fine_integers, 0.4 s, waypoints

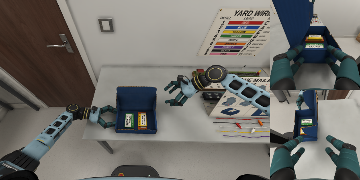R 457 -168 1006, 5 63 -77, 100 -6 1, 58, tips 18 -37 131, 19 37 131, -19 37 131, -19 -37 131. L 404 125 860, 0 -96 -29, -100 0 -1, 60, tips 19 38 131, 19 -38 131, -19 -38 131, -19 38 131. Base. Head 1 53. Camera 123 0 1503, 60 1 -80, 2 -100 0
45742,-16848,100612,-18877,-17742,-6859,5819,1827,-3720,13112,1857,3718,13118,-1857,3730,13063,-1857,-3727,13103,40403,12501,86003,14230,-14277,10631,5993,1905,3794,13084,1857,-3819,13093,-1857,-3824,13075,-1857,3806,13106,0,0,0,150,9295

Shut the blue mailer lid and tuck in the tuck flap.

46608,-12827,105361,-20371,-20153,-3905,6413,1827,-4020,13112,1857,4018,13118,-1857,4037,13062,-1857,-3999,13103,40236,12482,85167,14438,-14350,10422,6020,1652,3900,13094,1857,-3836,13100,-1857,-3770,13096,-1857,3761,13112,-2,35,0,145,9294
